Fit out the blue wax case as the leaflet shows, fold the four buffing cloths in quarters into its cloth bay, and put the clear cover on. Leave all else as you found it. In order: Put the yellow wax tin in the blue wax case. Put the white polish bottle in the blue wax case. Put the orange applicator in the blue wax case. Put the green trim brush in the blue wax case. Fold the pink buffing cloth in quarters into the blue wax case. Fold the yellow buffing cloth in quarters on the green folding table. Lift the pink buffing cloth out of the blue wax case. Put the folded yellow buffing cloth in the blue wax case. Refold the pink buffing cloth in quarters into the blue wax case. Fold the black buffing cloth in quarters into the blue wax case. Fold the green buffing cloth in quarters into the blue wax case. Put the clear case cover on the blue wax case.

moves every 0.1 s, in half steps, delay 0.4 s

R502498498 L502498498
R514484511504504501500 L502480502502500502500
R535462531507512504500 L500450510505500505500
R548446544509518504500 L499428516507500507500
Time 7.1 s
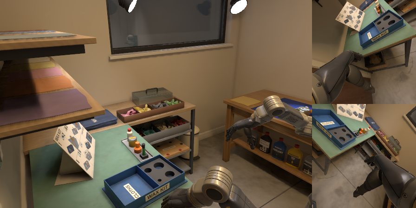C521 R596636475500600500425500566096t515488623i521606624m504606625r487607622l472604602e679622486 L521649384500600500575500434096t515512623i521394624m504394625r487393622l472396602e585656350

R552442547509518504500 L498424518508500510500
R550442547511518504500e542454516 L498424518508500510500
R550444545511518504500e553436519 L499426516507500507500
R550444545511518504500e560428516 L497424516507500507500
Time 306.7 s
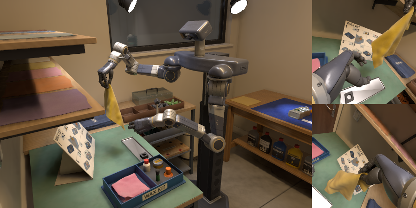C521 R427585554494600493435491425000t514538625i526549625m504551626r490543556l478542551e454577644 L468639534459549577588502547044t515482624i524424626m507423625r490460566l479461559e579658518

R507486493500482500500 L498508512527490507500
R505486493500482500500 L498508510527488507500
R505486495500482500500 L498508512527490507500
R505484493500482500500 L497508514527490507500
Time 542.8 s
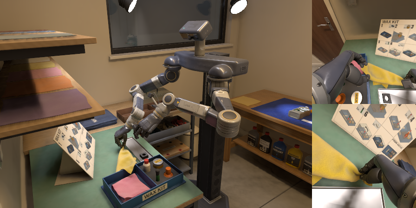C521 R440679551500600500402500481000t514539626i524550625m502550626r490543556l478542551e459618635 L476636502461587532563499578030t515476624i524431626m507430625r490460566l479461560e575602459

R496428499500498500500
R496426501500498500500
R496426501500498500500
R496426501500498500500e489464496
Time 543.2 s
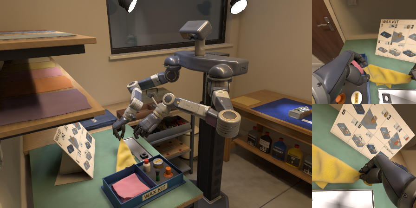C521 R439665550500600500402500480000t514539626i524550625m502550626r490543556l478542551e456611634 L476636502461587532563499578030t515476624i524431626m507430625r490460566l479461560e575602459

R496426499500496500500e489460496
R496426499e489460494
R496428501500498500500e491464492
R496430501500498500500e493466493
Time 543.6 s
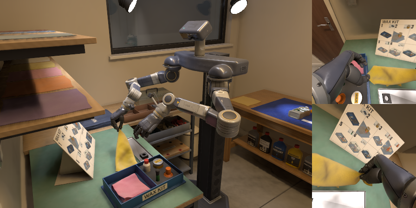C521 R438649550500600500402500478000t514539626i524550625m502550626r490543556l478542551e454604634 L476636502461587532563499578030t515476624i524431626m507430625r490460566l479461560e575602459

R496428501e493464493
R498426502500498500500e494462489
R498426500500496500500e495462493
R496426499e496458489
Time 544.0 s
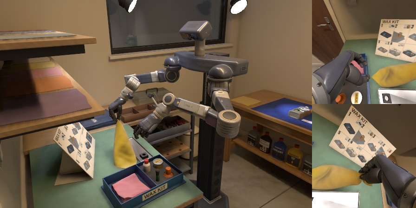C521 R437633550500600500403500476000t514539626i524550625m502550626r490543556l478542551e452596633 L476636502461587532563499578030t515476624i524431626m507430625r490460566l479461560e575602459

R496426501500498500500
R496426501
R496426501500498500500e500454490
R496430501500496500500e506434501
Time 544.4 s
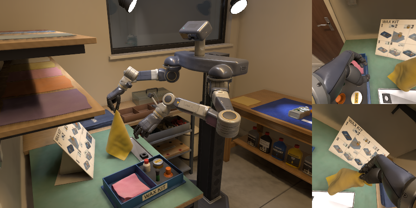C521 R435617549500600500403500474000t514539626i524550625m502550626r490543556l478542551e451587631 L476636502461587532563500578030t515476624i524431626m507430625r490460566l479461560e575602459

R498442502e506446499
R500460502e504470499
R500480500e501488496
hold
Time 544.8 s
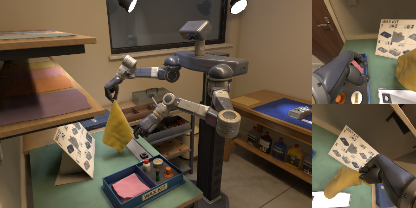C521 R434602549500600500404500473000t514539626i524550625m502549626r490543556l478542551e451576630 L476636502461587532563500578030t515476624i524431626m507430625r490460566l479461560e575602459

hold
hold
R504498503
hold
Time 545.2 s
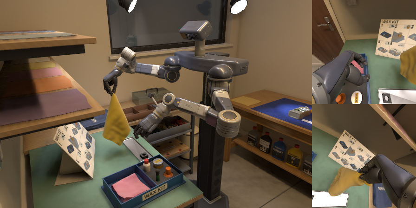C521 R434595549500600500404500472000t514539626i524550625m502549626r490543556l478542551e451572630 L476636502461587532563500578030t515476624i524431626m507430625r490460566l479461560e575602459

hold
hold
hold
hold
